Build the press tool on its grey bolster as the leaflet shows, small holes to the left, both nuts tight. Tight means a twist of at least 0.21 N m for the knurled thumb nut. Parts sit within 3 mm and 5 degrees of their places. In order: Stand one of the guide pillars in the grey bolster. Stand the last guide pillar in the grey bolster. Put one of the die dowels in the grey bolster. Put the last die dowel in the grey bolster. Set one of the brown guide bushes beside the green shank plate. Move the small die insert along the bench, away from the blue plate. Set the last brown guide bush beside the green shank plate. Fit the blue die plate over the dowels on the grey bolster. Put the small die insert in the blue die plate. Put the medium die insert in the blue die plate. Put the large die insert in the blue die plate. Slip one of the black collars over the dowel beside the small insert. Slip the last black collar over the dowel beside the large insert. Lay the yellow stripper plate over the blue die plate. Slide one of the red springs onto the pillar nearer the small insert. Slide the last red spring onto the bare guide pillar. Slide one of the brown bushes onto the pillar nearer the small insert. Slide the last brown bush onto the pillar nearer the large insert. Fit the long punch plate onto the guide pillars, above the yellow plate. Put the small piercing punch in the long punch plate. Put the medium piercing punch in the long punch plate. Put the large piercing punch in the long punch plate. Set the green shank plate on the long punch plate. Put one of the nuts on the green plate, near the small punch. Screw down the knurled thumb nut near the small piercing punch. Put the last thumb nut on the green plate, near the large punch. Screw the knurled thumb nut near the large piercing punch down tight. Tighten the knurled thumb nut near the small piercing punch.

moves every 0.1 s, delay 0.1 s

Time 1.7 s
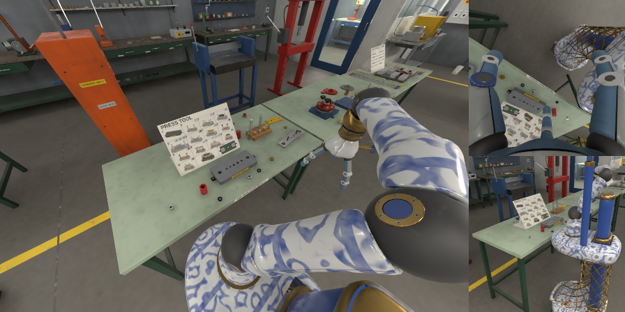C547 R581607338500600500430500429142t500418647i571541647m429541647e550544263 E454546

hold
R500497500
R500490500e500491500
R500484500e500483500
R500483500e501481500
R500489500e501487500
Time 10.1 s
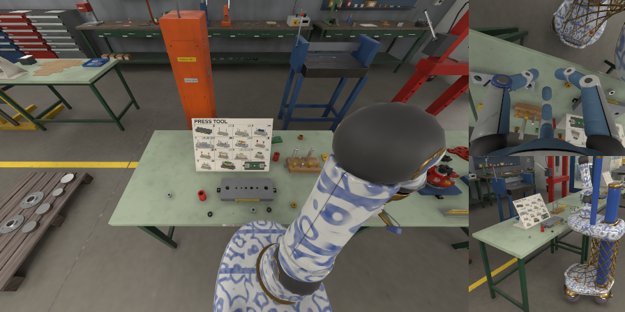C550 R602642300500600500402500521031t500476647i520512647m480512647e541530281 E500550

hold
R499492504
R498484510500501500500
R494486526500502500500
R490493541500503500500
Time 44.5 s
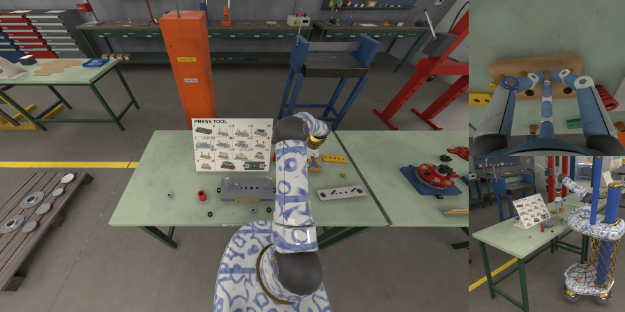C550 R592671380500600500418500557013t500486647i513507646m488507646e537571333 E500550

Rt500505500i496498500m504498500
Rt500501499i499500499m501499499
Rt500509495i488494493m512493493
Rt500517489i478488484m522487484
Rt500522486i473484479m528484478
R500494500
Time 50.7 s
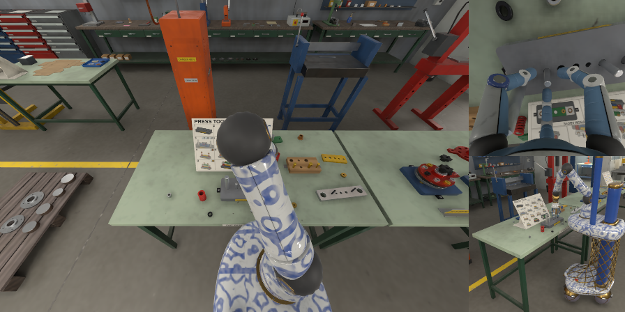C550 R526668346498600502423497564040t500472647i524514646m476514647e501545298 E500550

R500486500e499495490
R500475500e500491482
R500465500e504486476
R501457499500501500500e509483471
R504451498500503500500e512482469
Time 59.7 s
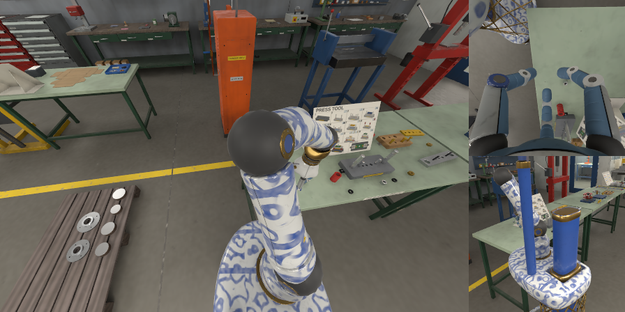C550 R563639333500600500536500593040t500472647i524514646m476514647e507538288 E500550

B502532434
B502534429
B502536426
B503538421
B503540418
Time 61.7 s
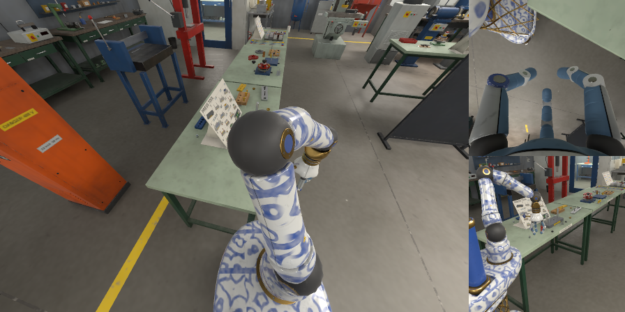C550 R563639333500600500536500593040t500472647i524514646m476514647e507538288 E500550

B501525449
B501522455
B501519461
B500516467
B500513474
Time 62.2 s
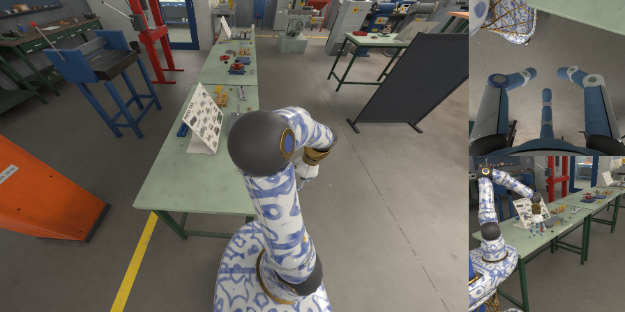C550 R563639333500600500536500593040t500472647i524514646m476514647e506538288 E500550

B500509481
B500505489
B500503495
B500503499
B500505500
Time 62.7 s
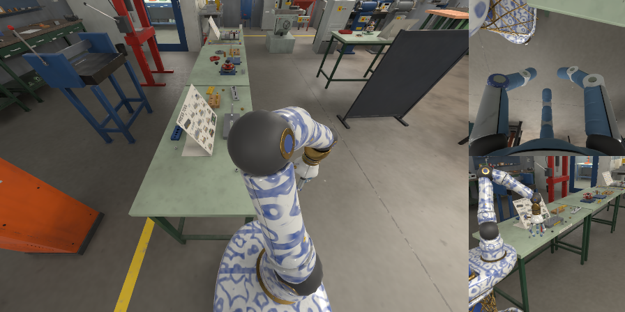C550 R562639333500600500536500593040t500472647i524514646m476514647e506538289 E500550

B500509500
B500514500
B500518500
B500521500
B500525500
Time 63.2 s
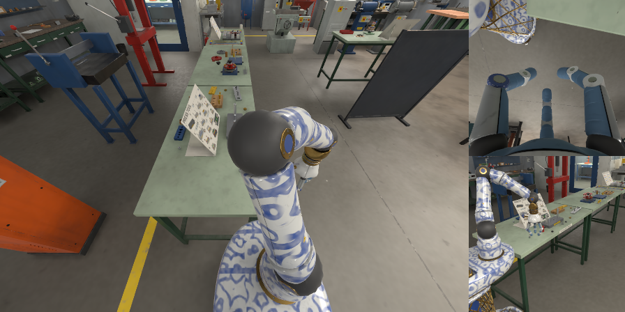C550 R563639333500600500536500593040t500472647i524514646m476514647e507538289 E500550

B500529500
B500533500
B500536500
B500539500
B500542500
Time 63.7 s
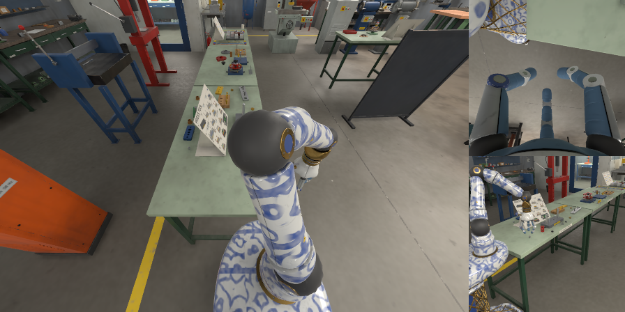C550 R563639333500600500536500593040t500472647i524514646m476514647e508538289 E500550

B500545500
B500548500
B500549499
B500551499
B500553500
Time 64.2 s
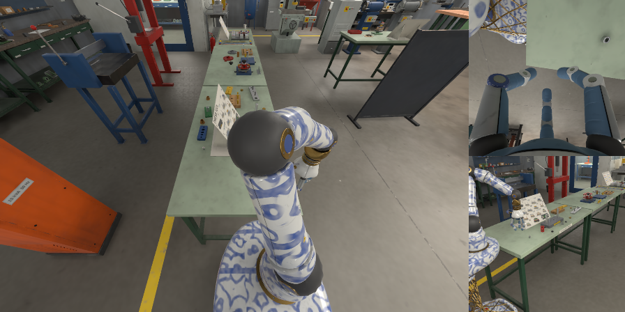C550 R562639333500600500536500593040t500472647i524514646m476514647e509538289 E500550

B500555500
B500556499
B500556499
B500556500
B500557500
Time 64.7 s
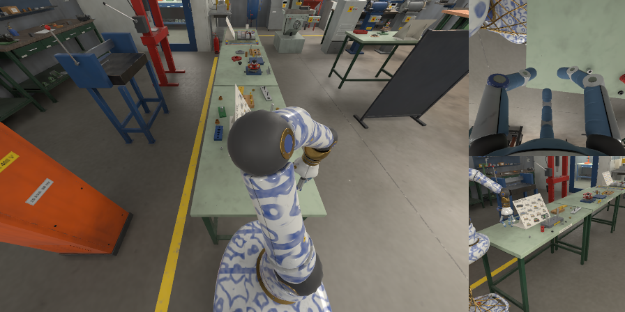C550 R563639333500600500536500593040t500472647i524514646m476514647e509538289 E500550

B500557500
B500556500
B500556499
B500555499
B500553500
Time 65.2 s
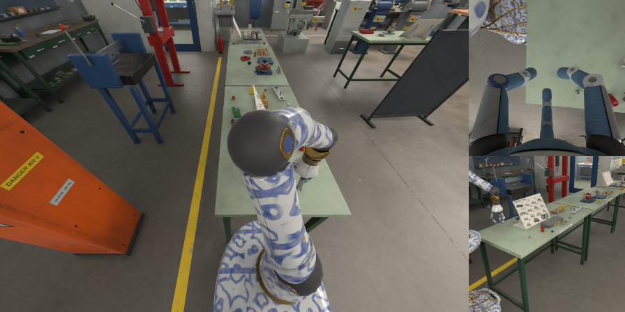C550 R563639333500600500536500593040t500472647i524514646m476514647e509538289 E500550

B500552500
B500550500
B500548500
B500545499
B500543499
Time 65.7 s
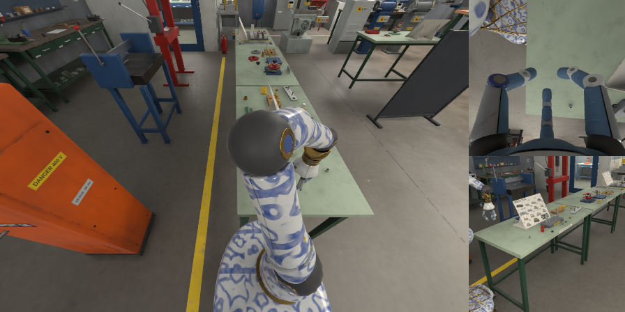C550 R563639333500600500536500593040t500472647i524514646m476514647e509538289 E500550

B500540500
B500536500
B500533500
B500530500
B500526500
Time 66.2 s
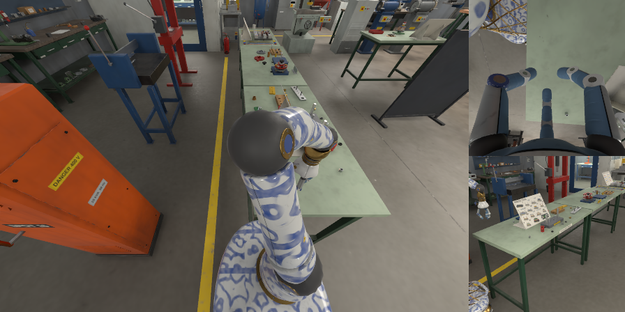C550 R563639333500600500536500593040t500472647i524514646m476514647e508538289 E500550

B500522500
B500519500
B500515500
B500511500
B500506500
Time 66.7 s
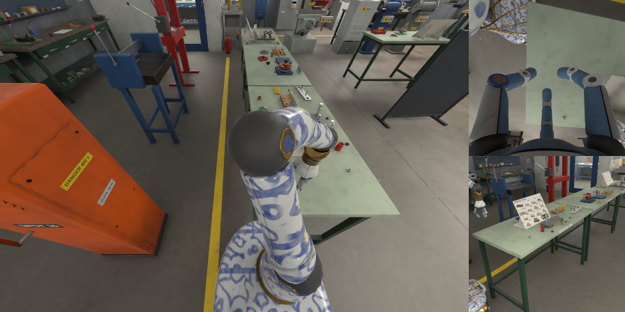C550 R563639333500600500536500593040t500472647i524514646m476514647e507538289 E500550

hold
hold
R500499500
R495492500
R488485500
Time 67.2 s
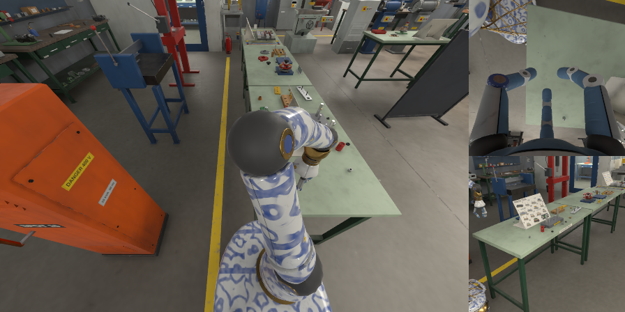C550 R562639333500600500536500593040t500472647i524514646m476514647e506538288 E500550

R472489499
R457498499
R447504498e466510477
R444505498500499500500e466512475
R444506498e469513474
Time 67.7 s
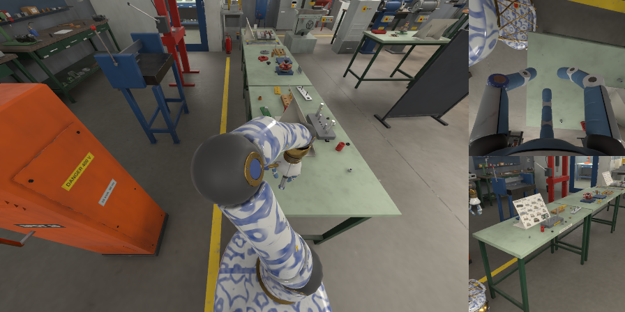C550 R543636332501600501536499593040t500472647i524514646m476514647e494540278 E500550

R444506498e474514474
R445505499e477514475
R444505499499499501500e480514477
R444506499e481514479
R444506498500499502500e483514479
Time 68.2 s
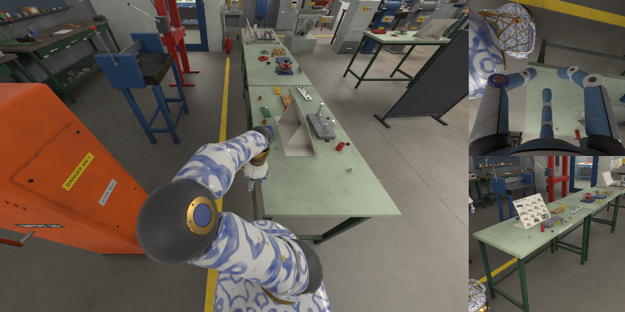C550 R513639332502600500534499594040t500472647i524514646m476514647e479547264 E500550

R444505499
R444505499
R444506499
R444506499500499501500e487516488
R444506499e487517491
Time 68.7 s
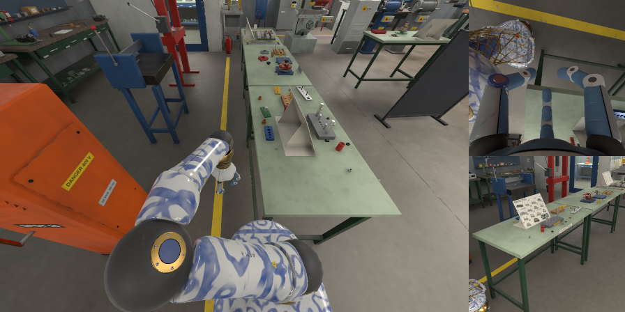C550 R484642331501600500534499594040t500472647i524514646m476514647e471555254 E500550

R444506499e488516493
R444506499e489516496
R444505499500499501500e489516499
R444505499e489516502
R444506499e489517505
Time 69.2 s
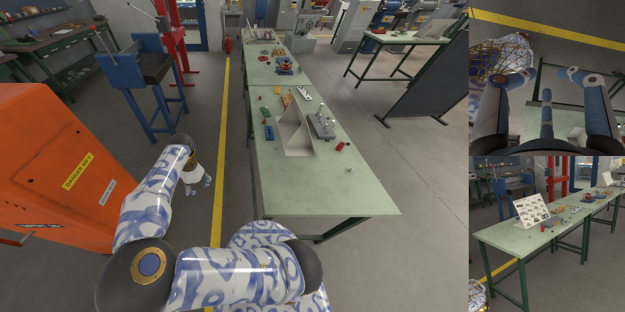C550 R454645330502600500532499595040t500472647i524514646m476514647e464564251 E500550

R444506499e489518507
R444506500e489519510
R444506500500499502500e489519514
R445506500e490519516
R444506499e490520521
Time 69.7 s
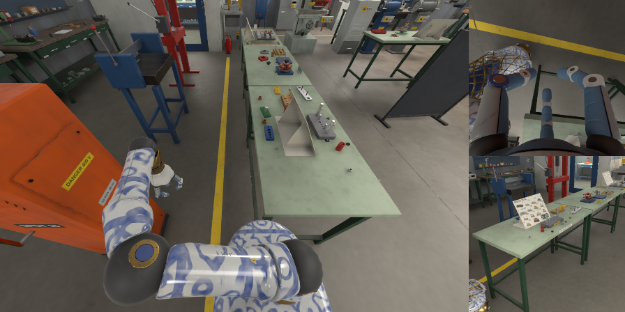C550 R425648329501600500531499595040t500472647i524514646m476514647e458575255 E500550

R445509500e491523525
R451519500500499501500e491527526
R461528500e492529523
R476530501
R490525501
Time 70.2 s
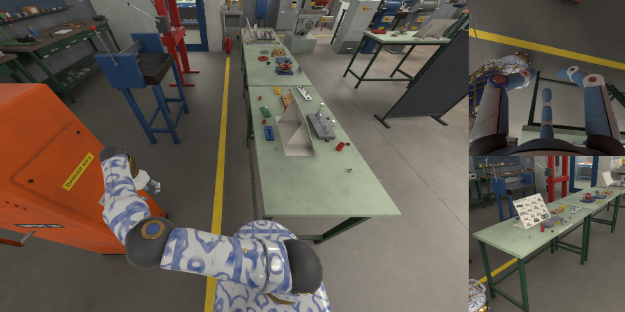C550 R400657328502600500530499595040t500472647i524514646m476514647e453588266 E500550

R498514501
R500505501
hold
hold
hold
hold
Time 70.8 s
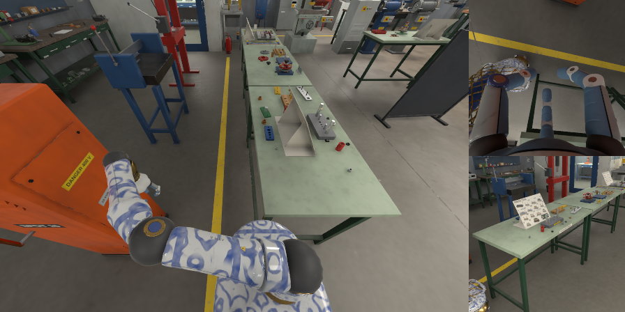C550 R399662329501600500530500595040t500472647i524514646m476514647e453592268 E500550

R500500500
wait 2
R500500501 B500501498
B500503494
B500507487
B500510480
B500513473
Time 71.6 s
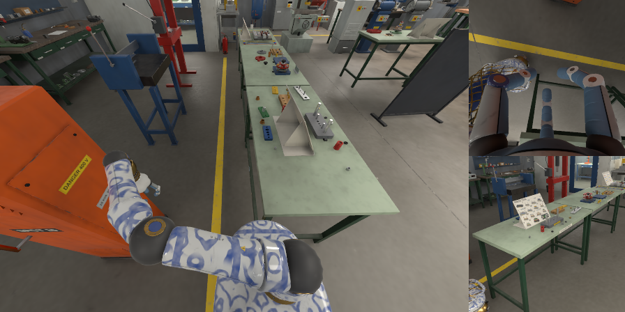C550 R399662329500600500530500595040t500472647i524514646m476514647e453592268 E500550

B501517467
B501521460
R499500500 B501523453
B502526447
B502529442
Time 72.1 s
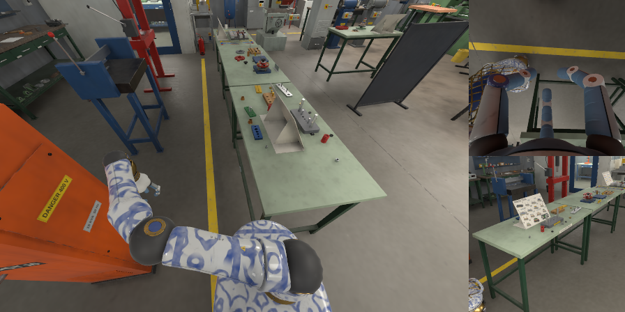C550 R399662329500600500530500595040t500472647i524514646m476514647e453592267 E500550

B502532437
B502534432
B503536427
B503537424
B503539421
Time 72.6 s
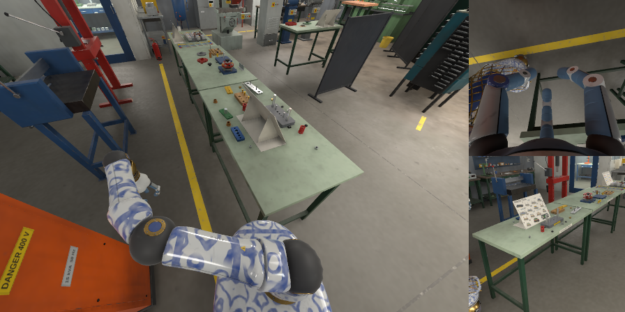C550 R399662329500600500530500595040t500472647i524514646m476514647e454592266 E500550

B503541419
B503542416
B504542415
B504543414
B504544413
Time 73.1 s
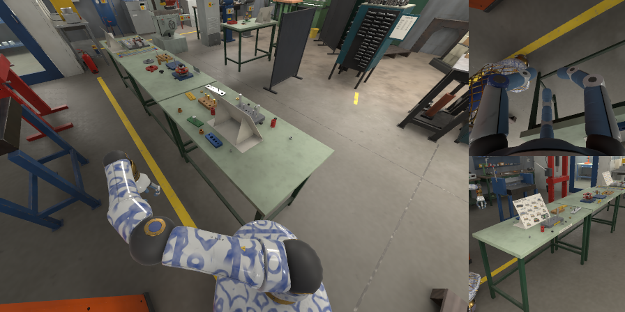C550 R399662329500600500530500595040t500472647i524514646m476514647e454592266 E500550

B504543413
B504542414
B503542414
B503541417
B503540420
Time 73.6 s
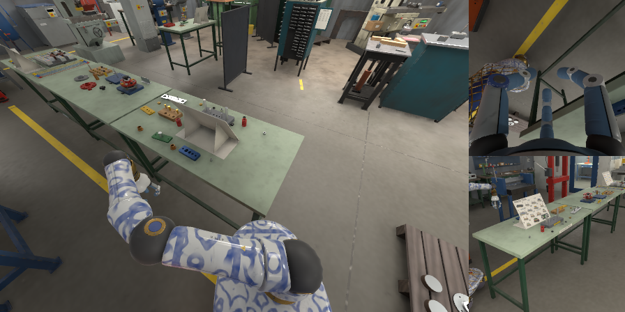C550 R399662329500600500530500595040t500472647i524514646m476514647e454592266 E500550

B503539423
B503537426
B503535431
B502532436
B502529440
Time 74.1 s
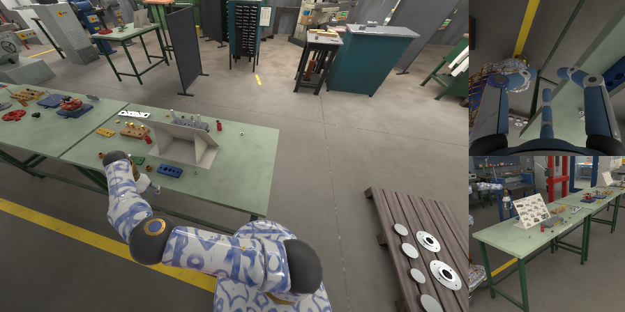C550 R399662329500600500530500595040t500472647i524514646m476514647e454592266 E500550

B502527445
B501524452
B501521458
B501518464
B500515471
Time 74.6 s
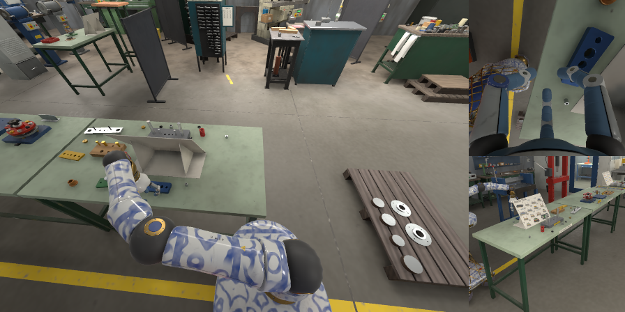C550 R399662329500600500530500595040t500472647i524514646m476514647e453592267 E500550

B500511478
B500507485
B500504492
B500502497
B500504500
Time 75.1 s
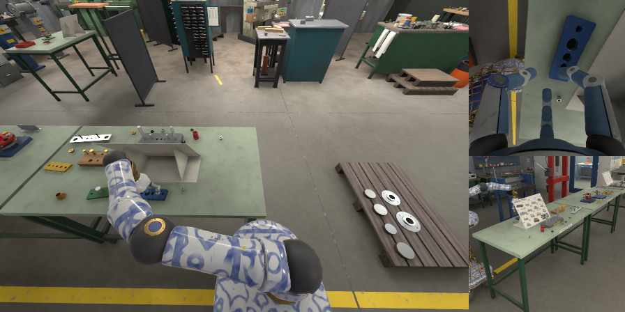C550 R399662329500600500530500595040t500472647i524514646m476514647e453592268 E500550

B500507501
B501511500
B501515500
B501519500
B501522500
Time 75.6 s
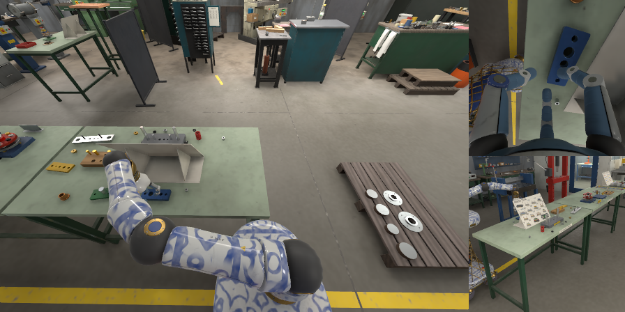C550 R398662329500600500530500595040t500472647i524514646m476514647e453592268 E500550

B501525500
B501529500
B502533501
B502536501
B502537500
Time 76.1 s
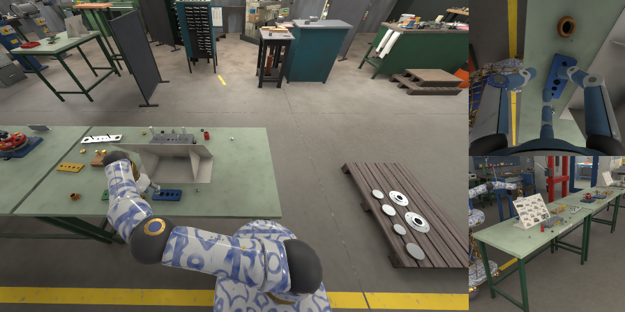C550 R399662329500600500530500595040t500472647i524514646m476514647e455592268 E500550

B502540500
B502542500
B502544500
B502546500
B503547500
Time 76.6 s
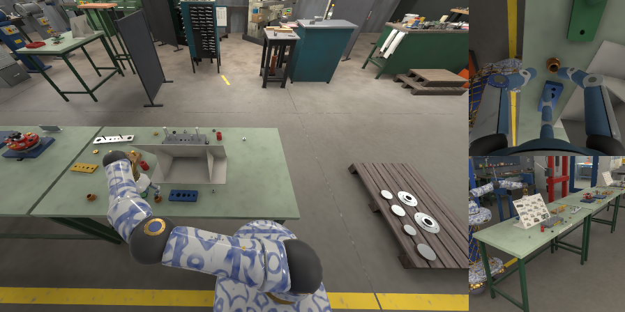C550 R398662329500600500530500595040t500472647i524514646m476514647e455592268 E500550

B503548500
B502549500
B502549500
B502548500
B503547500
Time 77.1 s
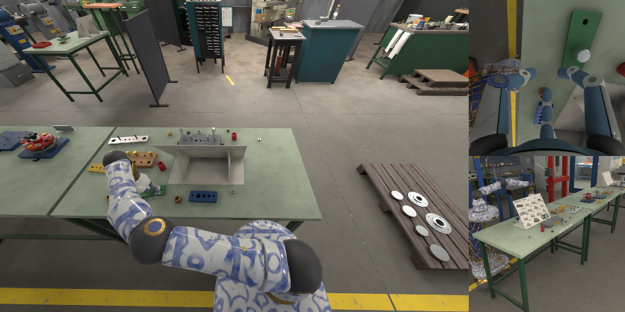C550 R399662329500600500530500595040t500472647i524514646m476514647e455592268 E500550

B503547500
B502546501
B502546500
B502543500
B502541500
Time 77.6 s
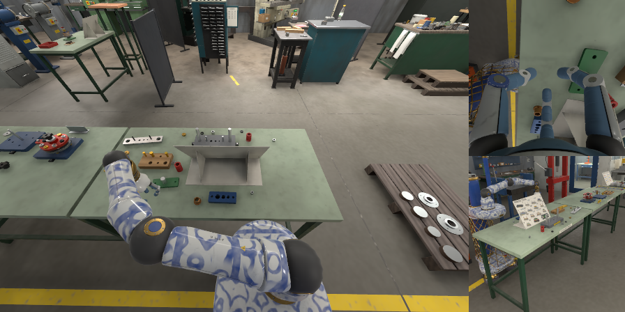C550 R399662329500600500530500595040t500472647i524514646m476514647e455592268 E500550

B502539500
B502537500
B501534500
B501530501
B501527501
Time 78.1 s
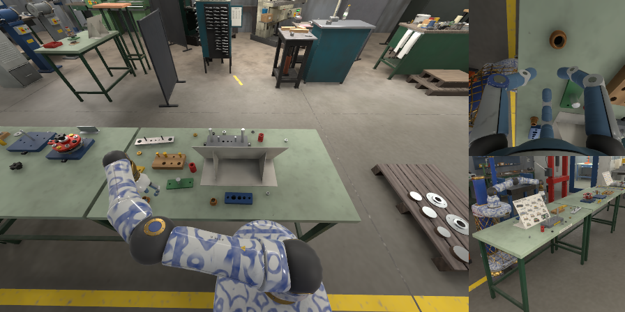C550 R399662329500600500530500595040t500472647i524514646m476514647e454592268 E500550

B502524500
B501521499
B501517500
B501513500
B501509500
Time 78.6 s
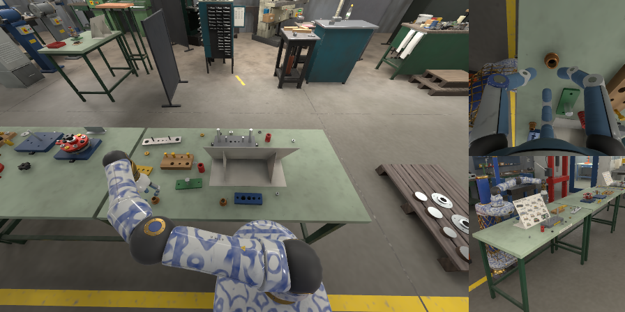C550 R399662329501600500530500595040t500472647i524514646m476514647e454592268 E500550

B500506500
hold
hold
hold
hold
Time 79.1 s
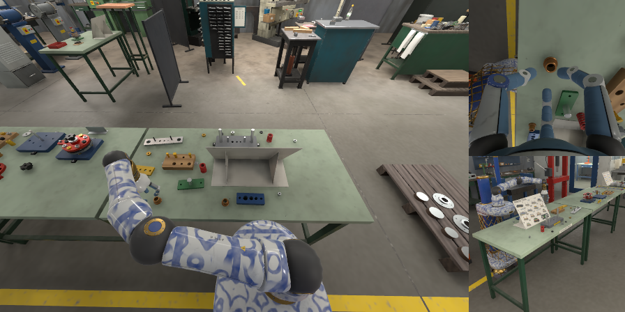C550 R399662329500600500530500595040t500472647i524514646m476514647e452592268 E500550

hold
R501505507
R501511513500501500500
R501517513
R501518509
R501512505
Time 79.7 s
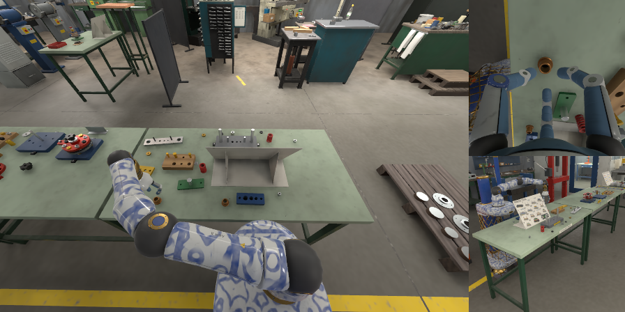C550 R399666333501600500531500595040t500472647i524514646m476514647e453595272 E500550

R500504502
hold
hold
R501503495
R503508491
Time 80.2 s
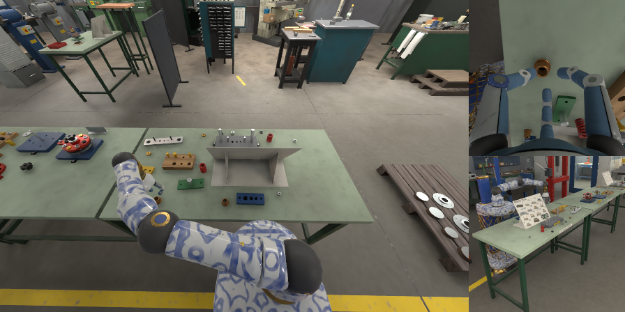C550 R399670334500600500531500595040t500472647i524514646m476514647e453597274 E500550

R502515493
R501519498
R500518500
R500512500
R500505500
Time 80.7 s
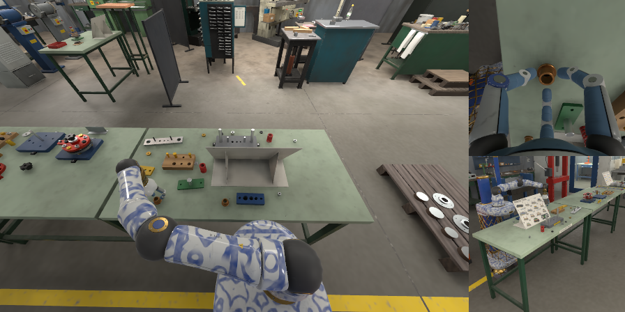C550 R400677331501600500531500595040t500472647i524514646m476514647e452599271 E500550

hold
R501500500
hold
hold
Rt500503500i498499500m502499500
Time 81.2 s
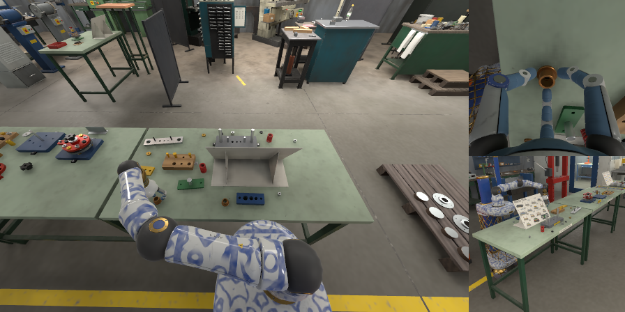C550 R400679331500600500531500595040t500472647i524514646m476514647e452600271 E500550

Rt500508500i493496500m507496500
Rt500512500i490494500m510494500
Rt500510500i490494500m510494500
Rt500505498i493496497m507496497
Rt500512493i484491490m517490490
R500499501t500520488i475486482m526485481
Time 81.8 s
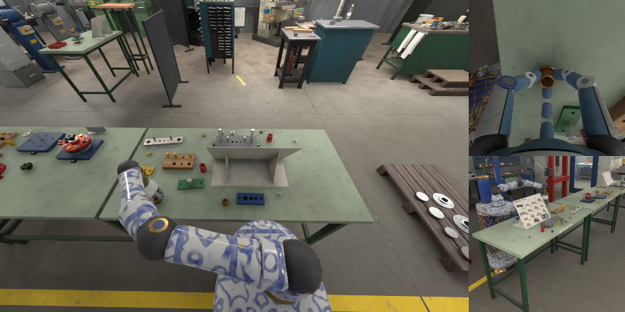C550 R400679331500600500531500595024t500481647i518510648m483510648e452600271 E500550

R501490502t500522487i474485481m527485480e501498498
R505482505t500521488i475486482m526485481
R517482516i475486483
R529486529
R537492537i475485483
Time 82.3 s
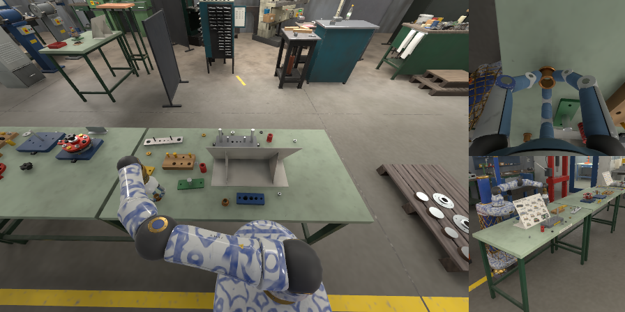C550 R403673335500600500531500595021t500482646i516509645m484509646e452597271 E500550

R539495539e505494519
R540497540e505499522
R540497540
R539499540500499500500
R536501537
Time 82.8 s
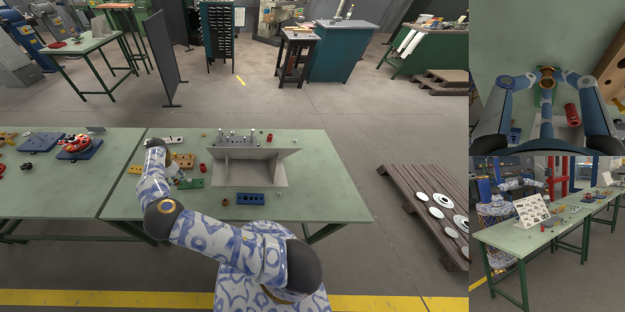C550 R421671353500600500531500595021t500482646i516509645m484509646e455594282 E500550

R525508526
R514515513
R505515504
R502511501
R500508500
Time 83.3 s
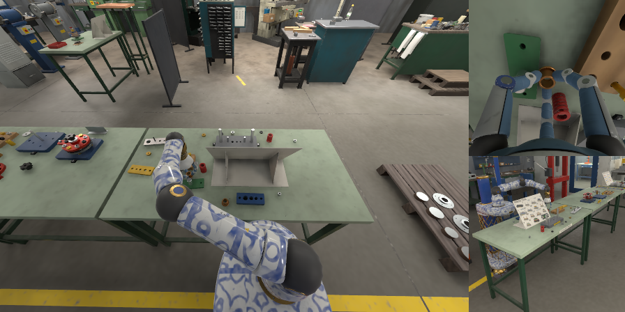C550 R434676367500600500530500595021t500482646i516509645m484509646e458595291 E500550

R500506500
R500504500
hold
hold
hold
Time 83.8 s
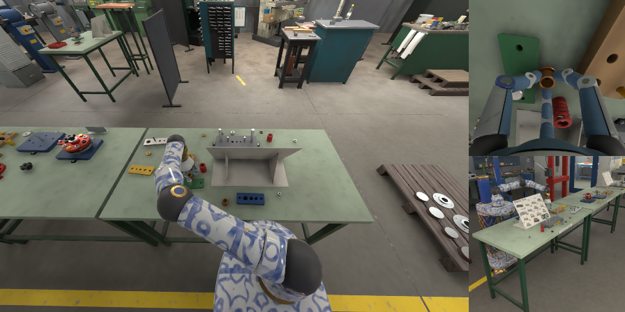C550 R434679367500600500530500595021t500482645i516509645m484509646e458597291 E500550

Rt500511495i487492493m514492492
Rt500501500i499500500m501500500
R500499500t500499500i501500500m499500500
Rt500498500i501500500m499500500
Rt500498499i501500499m499500499
Rt500498499i501501499m499501499
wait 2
